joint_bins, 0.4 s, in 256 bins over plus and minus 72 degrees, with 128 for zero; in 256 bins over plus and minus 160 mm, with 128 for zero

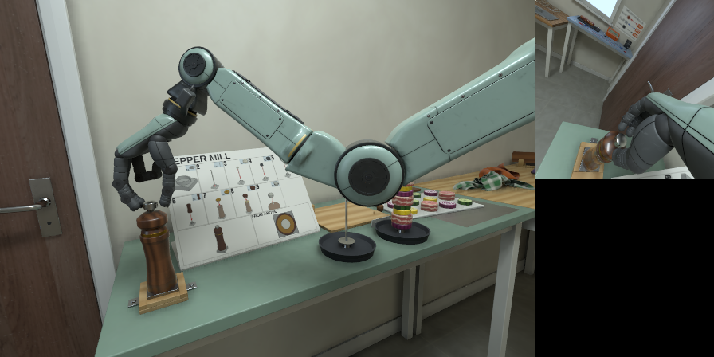R joints -6 52 78 11 -95 -14, 811 133 205, 0 1 -100, 91 41 0, 34, tips 20 30 149, 31 83 150, 8 83 150, -13 49 80. Torso joints 589. Base. Camera 404 488 325, 40 -90 -19, -92 -39 -6

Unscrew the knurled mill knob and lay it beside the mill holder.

115 127 129 81 123 189 76 128 128 128 128 128 128 128 128 128 128 128 128 128 128 128 128
